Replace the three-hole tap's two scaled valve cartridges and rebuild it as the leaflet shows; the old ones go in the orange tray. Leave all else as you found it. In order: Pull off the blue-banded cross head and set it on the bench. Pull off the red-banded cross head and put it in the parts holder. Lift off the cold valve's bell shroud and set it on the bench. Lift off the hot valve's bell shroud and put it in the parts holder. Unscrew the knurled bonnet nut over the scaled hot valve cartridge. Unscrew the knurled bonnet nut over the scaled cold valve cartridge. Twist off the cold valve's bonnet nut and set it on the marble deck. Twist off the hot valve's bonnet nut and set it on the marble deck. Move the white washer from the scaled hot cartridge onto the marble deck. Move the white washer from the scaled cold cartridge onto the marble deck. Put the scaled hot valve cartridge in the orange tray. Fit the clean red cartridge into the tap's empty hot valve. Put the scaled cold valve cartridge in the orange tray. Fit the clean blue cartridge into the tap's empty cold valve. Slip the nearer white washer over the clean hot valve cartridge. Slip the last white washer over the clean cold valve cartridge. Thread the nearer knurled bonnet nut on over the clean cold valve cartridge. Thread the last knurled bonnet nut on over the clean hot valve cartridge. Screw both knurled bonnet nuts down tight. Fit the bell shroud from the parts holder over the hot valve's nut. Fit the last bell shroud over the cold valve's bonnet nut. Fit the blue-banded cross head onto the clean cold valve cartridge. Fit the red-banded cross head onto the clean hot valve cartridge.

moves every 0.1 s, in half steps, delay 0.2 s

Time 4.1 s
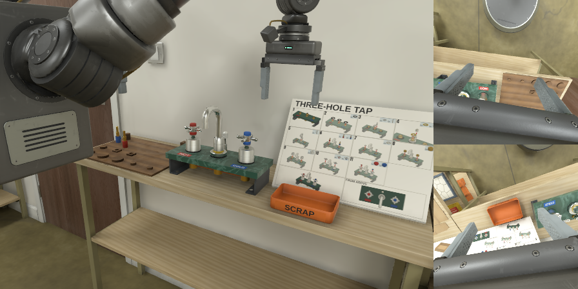C518 R538532425500600500418500558110e521452365 L424533457500600500418500558110e380446499

hold
R500494500 L500494500
R500480500e500482500 L500480500e500482500
R500464500e500464500 L500464500e500464500
R498456499e500456500 L498458499e502456501
R498462499e502460501 L498464499e502460501
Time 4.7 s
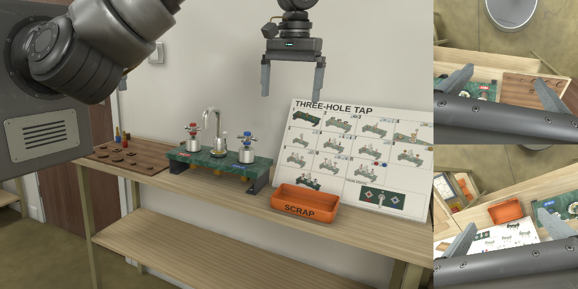C518 R538528425500600500418500558110e521448365 L424528457500600500418500558110e379442499

R500476500e502474501 L500476500e502474501
hold
hold
hold
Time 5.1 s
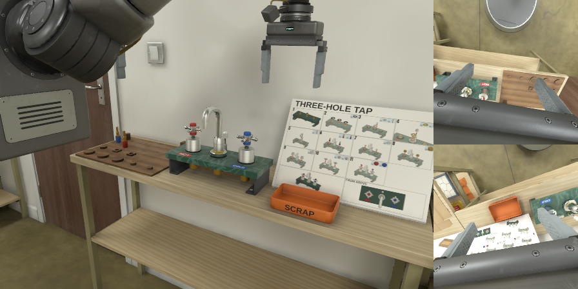C518 R538523425500600500418500558110e522443365 L424523457500600500418500558110e380436499

hold
hold
R497498501500500500460 L499502509500474500460
R500500500500500500460 L500506519500444500460
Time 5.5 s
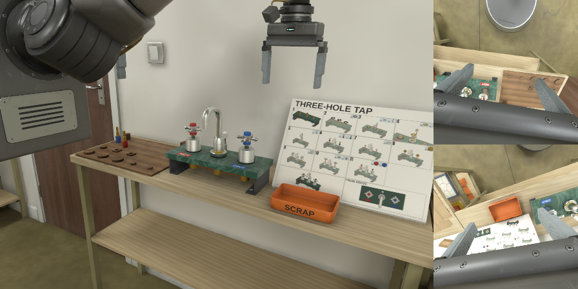C518 R538523425500600500418500558110e521443365 L424523457500600500418500558110e380436499

R500500500500500500460 L501508529500416500460
R500500500500500500462 L503508534500400500460
L504508535500396500461
L504510535500394500500e491512518
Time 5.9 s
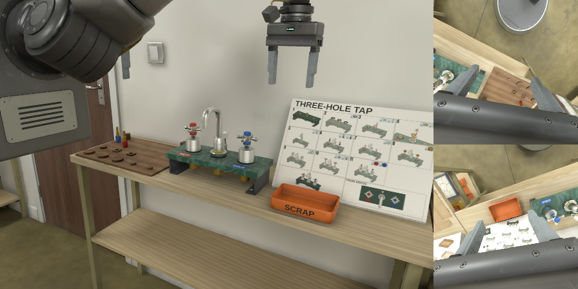C518 R538523425500600500418500558063e521443365 L424525462500600500400500507079e378439503

L504510535500392500500
L502510536500392500500
L502510536500392500500
L503510537502392501500e485496505
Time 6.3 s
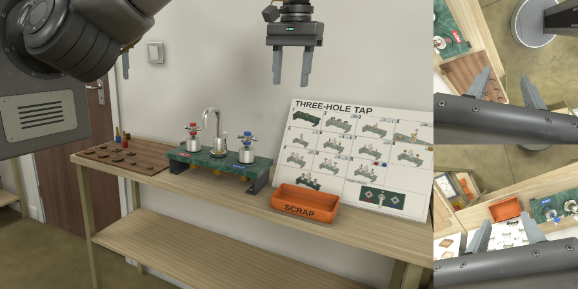C518 R538523425500600500418500558054e521443365 L425527470500600499424499435054e377442507

L503508537502392501500e484490500
L503506534501394498500e486500508
L503508534501392498500e490514517
R499500502 L503510534500394500500e495518516
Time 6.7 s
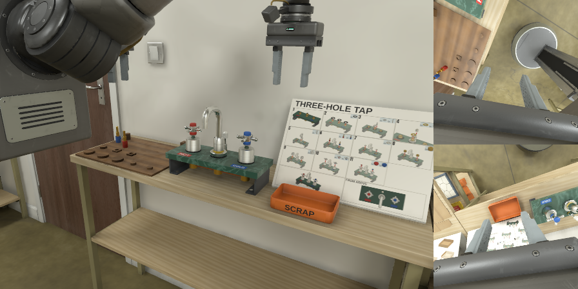C518 R538523425500600500418500558054e521443365 L426529477500600500491500400054e374443509

L503510537500394500500e491502504
L503510537500392500500e489496503
L503508534502394501500e493506508
L503510534500392500500e496516514
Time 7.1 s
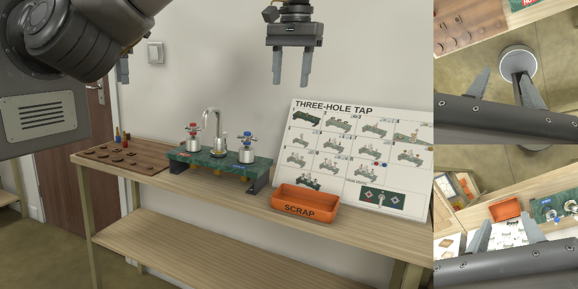C518 R538523425500600500418500557054e521443365 L426531485500600500563500423054e372444511

L504510535500392500500e494514513
L503510537500392500500e493500503
L502510536502394501500e495502504
L504508533503400499500e497510510
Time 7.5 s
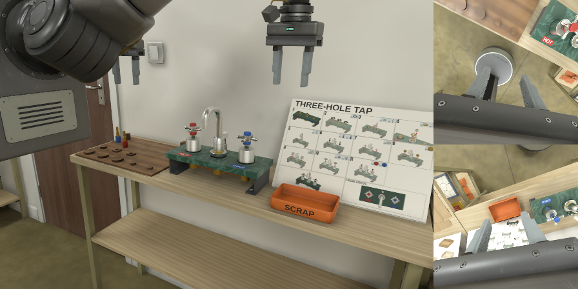C518 R538523425500600500418500558054e521443365 L427533492500600499599500490054e371446513

L502506524500422500500e497514512
L501504517500446500500
L501502510500472500500
hold
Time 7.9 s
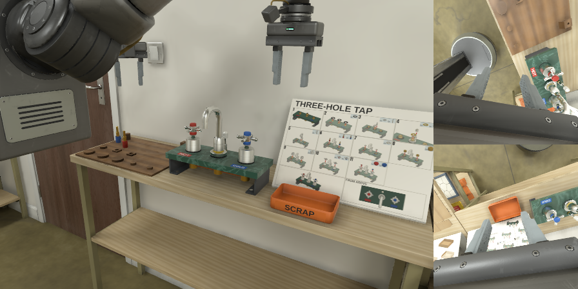C518 R538523425500600500418500558054e522443365 L428534498500600500589500546054e370448515

hold
hold
hold
hold
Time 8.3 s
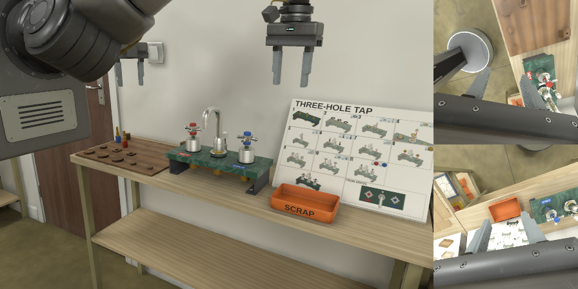C518 R538523425500600500418500558054e522443365 L428534498500600500587500550054e370449515

R500498500
R503496495501500498500
R506494490
R509492485503500499500
R514488480505502499500
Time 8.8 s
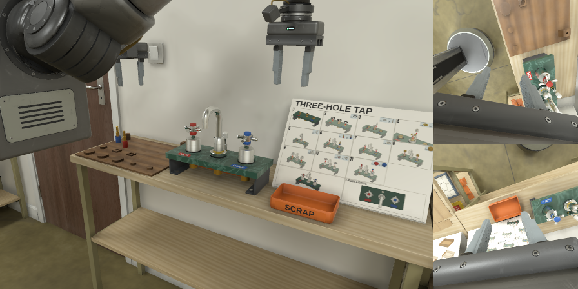C518 R538523424501600500418500558054e521443364 L428535498500600500587500550054e370449515

R517486475507502497500
R519486469507502497500e493498458
R519486465507500497500e490498454 L498500499
R519484460508500498500e492500448
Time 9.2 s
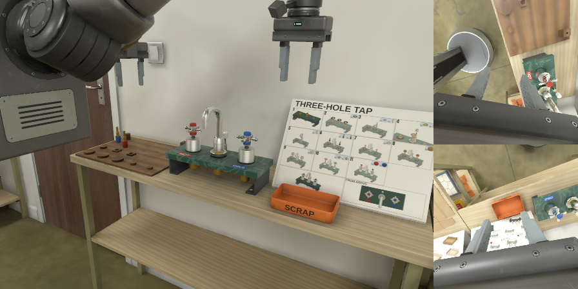C518 R542520419502600505419499558054e521443357 L428535498500600500587500550054e370449515

R519486457509502496500e493506442
R521488454511502497500e493512438
R519492453511500497500e493518435
R517494452513498498500e492522432
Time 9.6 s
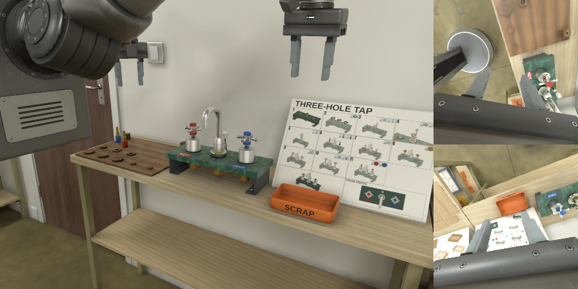C518 R546517409504599513419496559054e519444345 L428535498500600500587500550054e370449515

R514498453513498498500e492526432
R512504456514496499500e493534430
R508510460515494498500e495542431
R505514465517492499500e495550434
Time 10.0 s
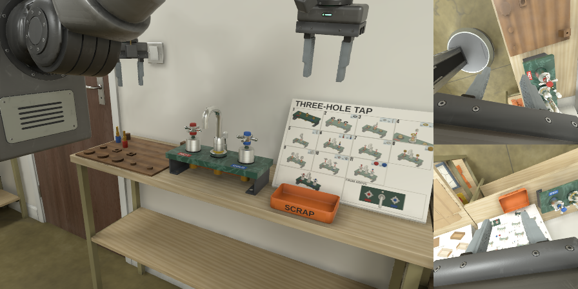C518 R549517401505598521418491557054e518450330 L428535498500600500587500550054e370449515

R500518472516490500500e498556441
R497524482518488501500e501564447
R493528491519486500500e503568455
R491528504519484500500e507572462
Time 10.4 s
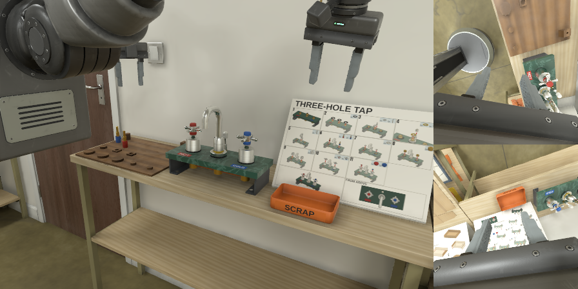C518 R549521395503594534414485549054e517462317 L428535498500600500587500550054e370449515

R484528516520480498500e511576474
R481528528520476498500e515576483
R475526541521472496500e519580495
R472524551520470494500e523578509
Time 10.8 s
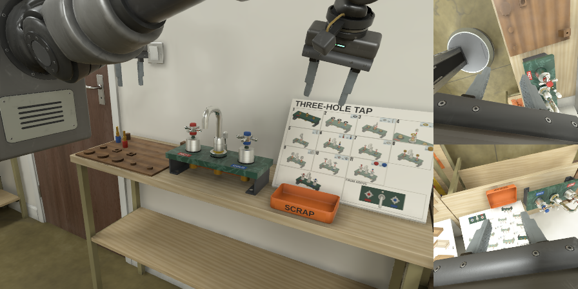C518 R547527397498588548408479534054e519478311 L428535498500600500587500550054e370449515

R466520564520468494500e528576519
R461518577522462495500e534570537
R453518590522456495500e536570552
R443518603522452495500e543564572 Le502502501
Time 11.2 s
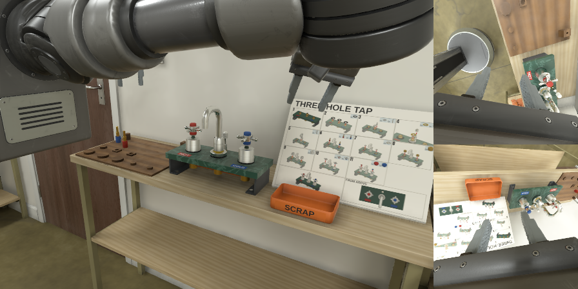C518 R540531410488580559402480508054e525494315 L428534498500600500587500550054e370449515

R430516617521446496500e548554594
R417512623521440496500e549542613
R403510626519434495500e543530631
R396506622517432491500e534512642
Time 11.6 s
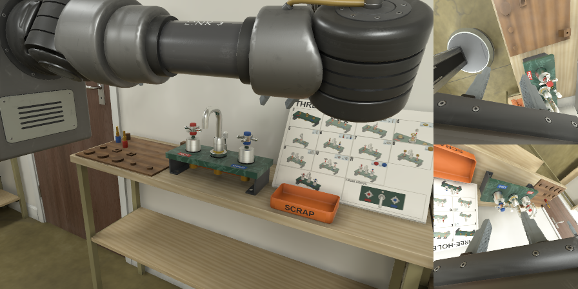C518 R526535433467571562407485467054e535505334 L428535498500600500587500550054e370449515

R392500613515432486500e524488645
R391496603515432483500e515468646
R396496587512436479500e503456639
R403494575510438476500e490440636
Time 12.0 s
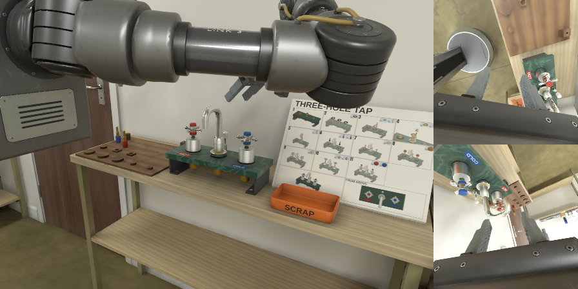C518 R504535457445569547434498425054e540504365 L428535498500600500587500550054e370449516

R411496563509440473500e479428628
R422496551508446472500e471420611
R433498541505448468500e460414605
R449498535503452467500e449408596
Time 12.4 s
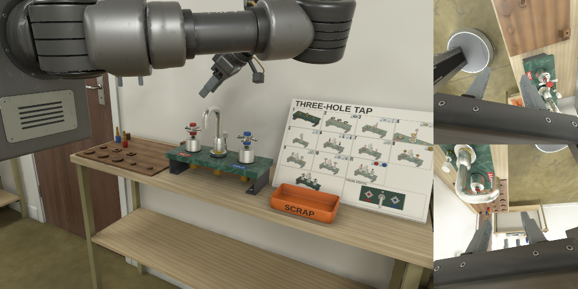C518 R485535471442577527473513405054e537490391 L428535498500600500587500550054e370449515

R462498528502456466500e446414582
R474498524502460466500e440412569
R486496520501464468500e437416558
R497492517501468468500e435420550
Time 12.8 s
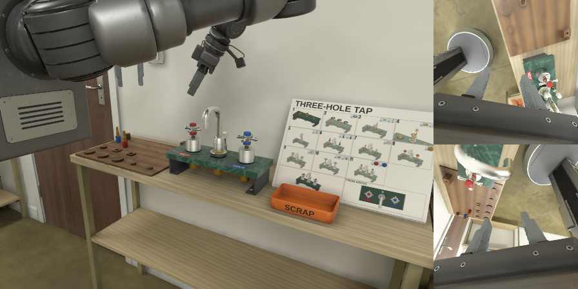C518 R476534478459591510513516402054e525472409 L428535498500600500587500550054e370449515

R503490514501472468500e436426541
R509488512500474469500e435432534
R513486510499478471500e439442528
R517484510499482474500e443446522
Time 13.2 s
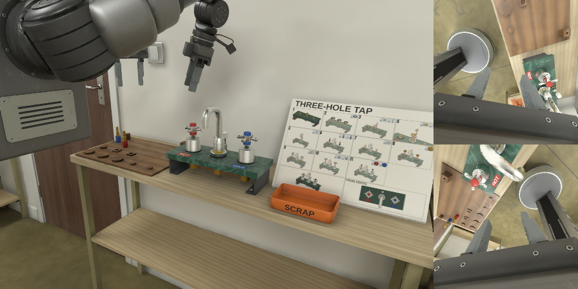C518 R477533481476597504533512406054e512456418 L428535498500600500587500550054e370449515

R518482509498484476500e446452516
R515484507498488480500e455464513
R513486506499490483500e462470510
R511488504499492486500e471476506
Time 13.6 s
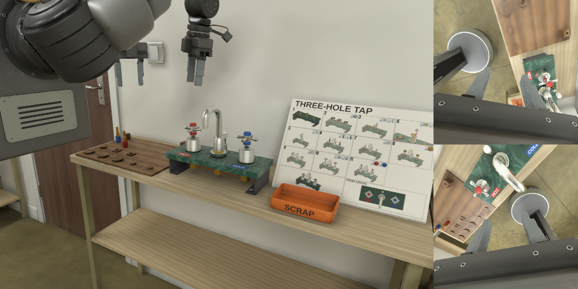C518 R480529483492600501545504411054e501446422 L428535498500600500587500550054e370449515

R510490503499494490500e477482503
R506494501
R503496499501498498500
hold
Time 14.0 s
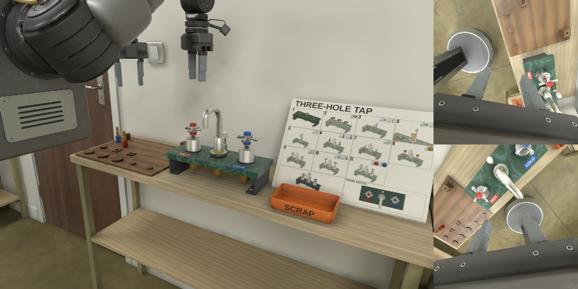C518 R482527483499600500549500413054e496443423 L428535498500600500587500550054e370449515

hold
R500500500
hold
B506500494
B519500479
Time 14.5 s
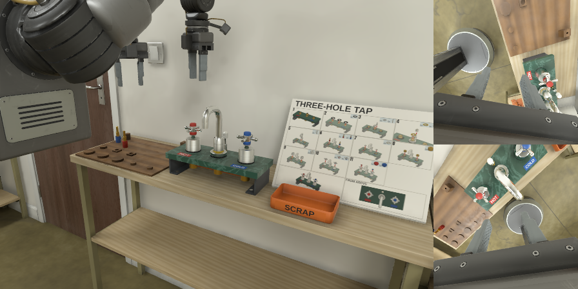C518 R482527483500600500550500413054e496443423 L428535498500600500587500550054e370449515

L506502501 B535499461
R513508505 B546498448
R516508504499502502500 L515506506 B553497442
R511504501 B551497445
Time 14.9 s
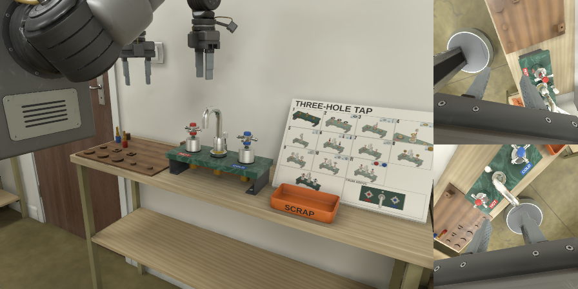C518 R494526483501600501543500410054e507442421 L441534502501600500590499543054e391449526

B544498454
B530499469
R487494496 B513500486
R487494500 L488496498
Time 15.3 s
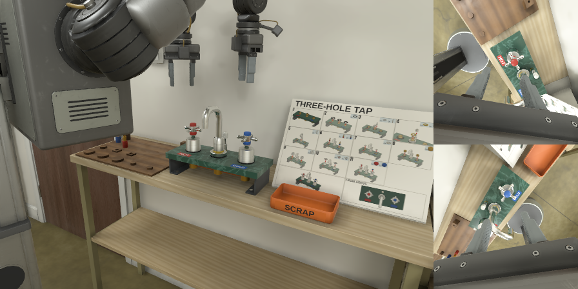C518 R522528481499600500528500404054e522443418 L473535508499600500596501529054e421449538

L488496498
hold
hold
hold
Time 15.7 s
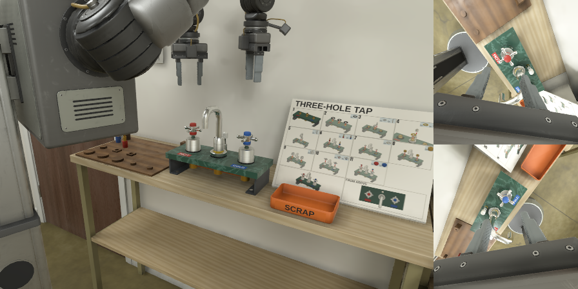C518 R522527480500600500527500404054e522443418 L473534507500600500596500527054e422449538

hold
hold
R494498498
hold
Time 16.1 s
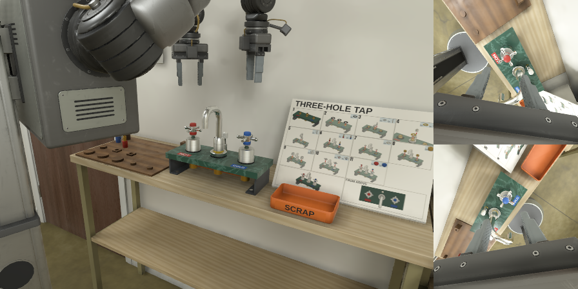C518 R523527480500600500527500404054e522443418 L474535508500600500596500527054e422449538

hold
E508502
E532509
E561517
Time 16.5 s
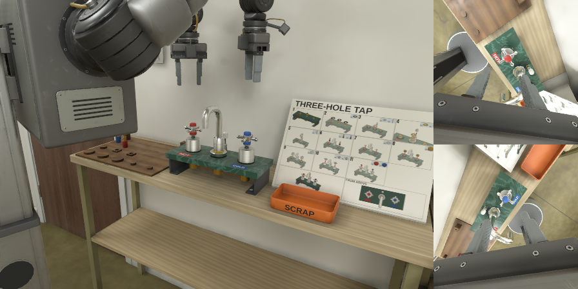C518 R523527480500600500527500404054e522443418 L474535508500600500596500527054e422449538

E582523
E583523
E562517
hold
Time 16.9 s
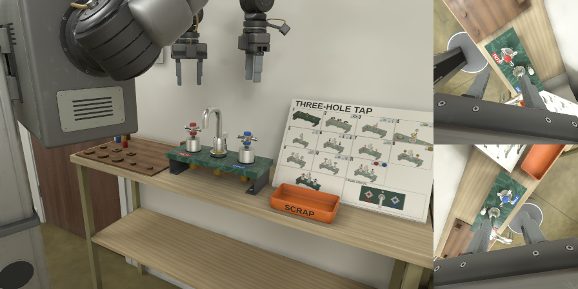C518 R523527480500600500527500404054e522443418 L474535508500600500596500527054e422449538

hold
hold
hold
hold
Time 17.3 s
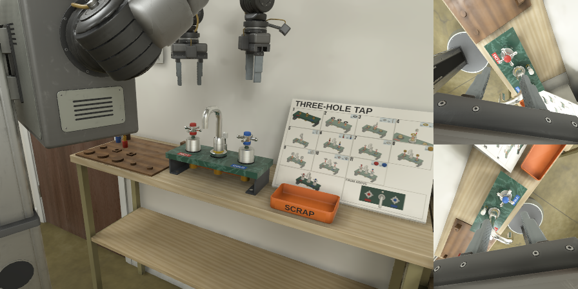C518 R523527480500600500527500404054e522443418 L474535508500600500596500527054e422449538

hold
R500514500 L501512498
R497532500 L501526498
R497562500 L504552498
R497586503 L508574497
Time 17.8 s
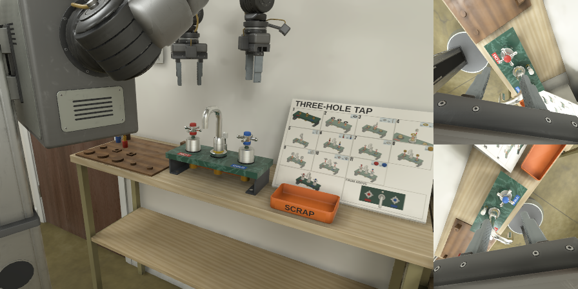C518 R522530480500600500527500404054e523444418 L474537507500600500596500527054e423451539

R497608503 L510594495
R497616503 L510602495
R494614500e520566528 L510596495e536562505
R493602502 L507586495e530556502
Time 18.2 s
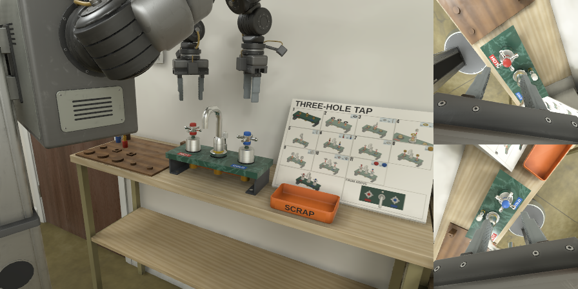C518 R522548481500600500527500404054e529457423 L475552507500600500596500527054e430463541

R494586500 L503570497e523546501
R497566500 L500554497
R498546499 L500536500
R498528499500500500460 L501524498500502500460
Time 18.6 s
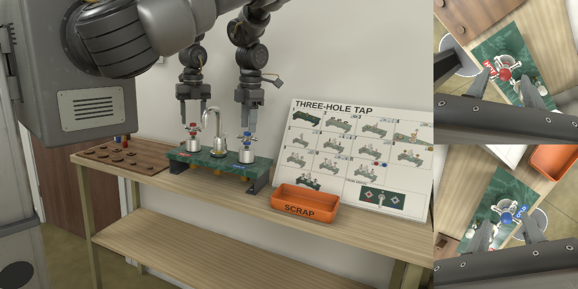C518 R521568481500600500527500404054e532468428 L477569506500600500596500527054e435473541

R500510500500500500460 L500508500500502500460
R500502500500500500460 L498502499500500500460
R500500500500500500460 L498500499500500500460
R500500503501500498490 L500500500500500500464
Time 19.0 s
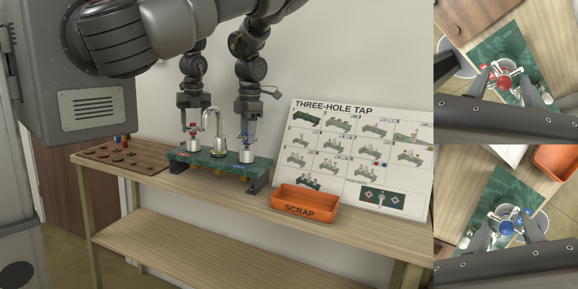C518 R521574481500600500527500404039e532471429 L477574506500600500596500526040e436475541

R500500503500500500490
R500500503500500500490
hold
hold
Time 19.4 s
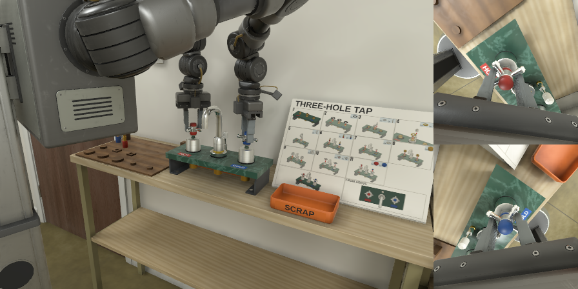C518 R521574481500600500527500404033e532471429 L477574506499600500596501526033e436476541

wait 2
R502482501 L500490500
R502464501 L500478500
R505448497 L500458500
R514448491501504498500 L500442500
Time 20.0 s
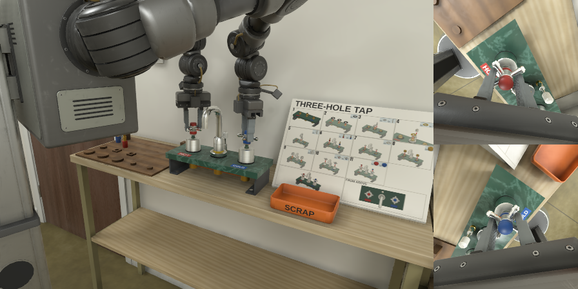C518 R521571481500600500527500404033e532469428 L477572506499600500596501527033e436474541

R534474474500510500500 L499440502
R558506455500516500500 L496450505
R581532438500522500500 L490472512500498500500
R594542428500526500500e552542431 L483494520
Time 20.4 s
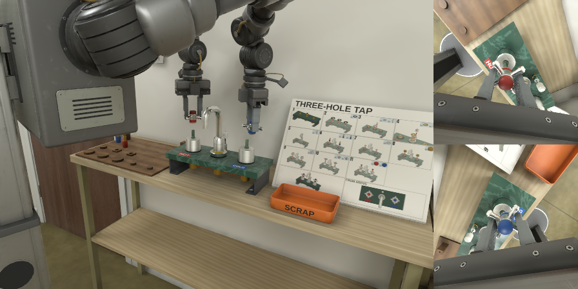C518 R528565476500600500521500402033e535466421 L476561506500600500596500527033e432467541

R600546425500526500500e551548425 L471520530500498500500
R600546425500526500500e548558423 L459542538500496500500
R595542427500526500500e539554428 L452556546500496500500e466534539
R597544425498528499500e531550434 L448564550500496500500e462540541
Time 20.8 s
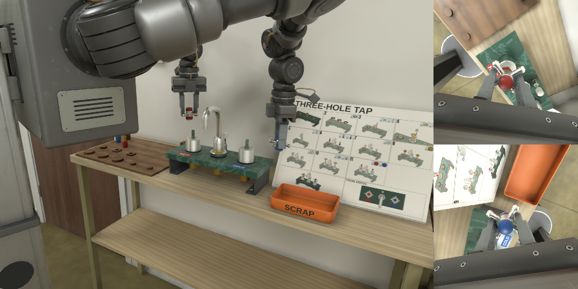C518 R548575461500600500502500400033e546476406 L471564512500600500596500529033e427469546

R601544423498528499500e527552436 L447566552500496500500e456544541
R599546422500528500500e520550443 L447568552500494500500e453550542
R598546424501528498500 L447566552e450548539
R598544426500526497500e511548460 L447566552500496500500e453548533
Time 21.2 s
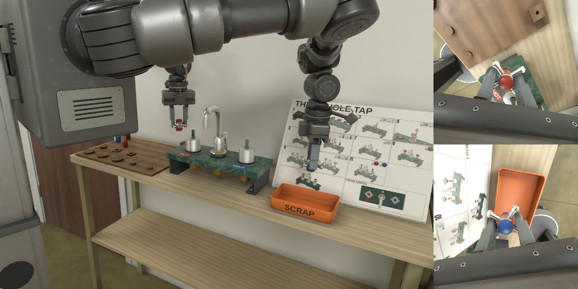C518 R571585443499600500480500402033e552487393 L459579524500600500595500532033e418478555

R598544426500526497500 L450564549500496500500
R597544425500526500500 L456562544500496500500
R595542427500526500500 L469564529
R586542437500522497500 L484562515501498498500
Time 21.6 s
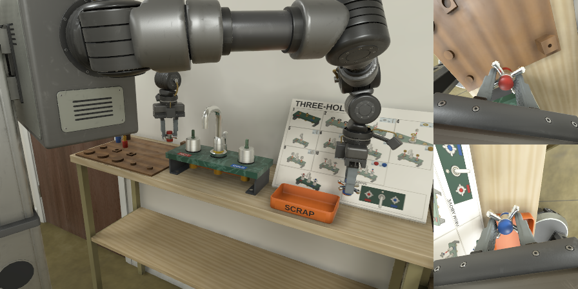C518 R589594429499600500463500407033e553497387 L450591533500600499594501534033e408488562

R563546454500516497500 L492554506
R541550472501512498500 L499544502e496548505
R518542489 L500530500e499538502
R504530498498502499521 L498520499500500500521
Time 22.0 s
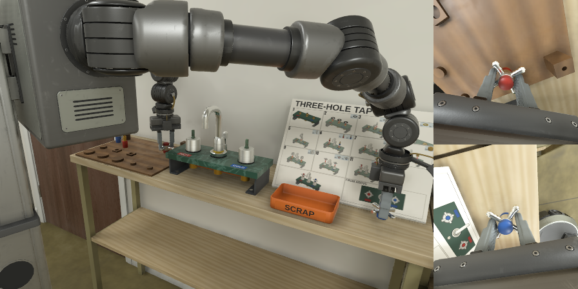C518 R603604418499600500451500413033e552508391 L448603535500600500594500535033e406498563

R497514503e494520513
hold
hold
hold
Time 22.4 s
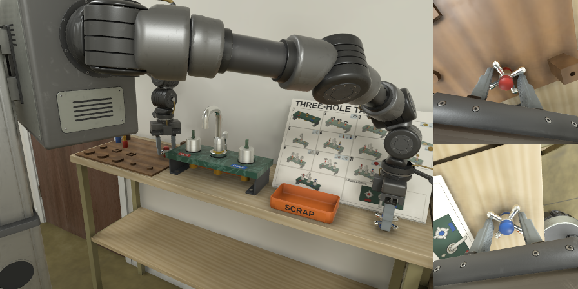C518 R604608418500600500451500413054e551512394 L448606535500600500594500535054e407501563

hold
hold
R500482500 L499490502
R500464500500500500518 L499478502
R493442505 L500458500
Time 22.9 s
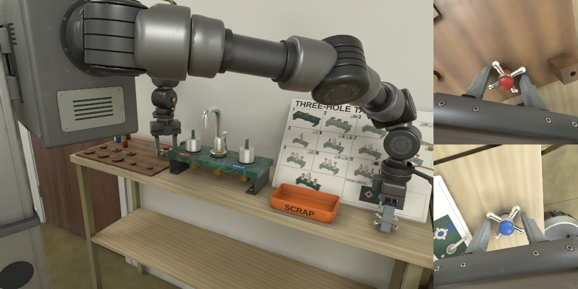C518 R603608418500600500451500413054e552512393 L448606535500600500594500535054e406500563

R480432514500498500500 L503440497500500500518
R453436533500496500500 L509430489500498500500
R426452555502496501500 L520428477500496500500
R408462569502494501500 L534434464500494500500
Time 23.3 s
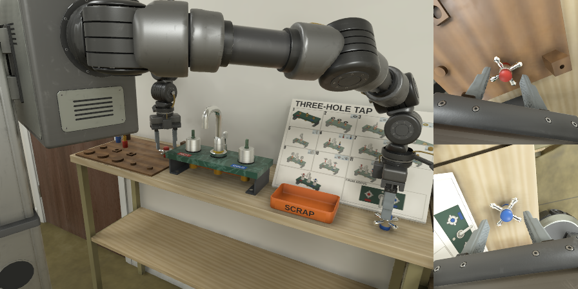C518 R601596420500600500451500413072e553501387 L448596535500600500594500535054e405493563

R402462576499494502500e502466501 L549436453502492501500
R398462578499494502500e497468519 L554438447500492503500
R398462578499494502500e495470530 L554438447499490502500
R395462578502494501500e490464545 L553438445500490500500
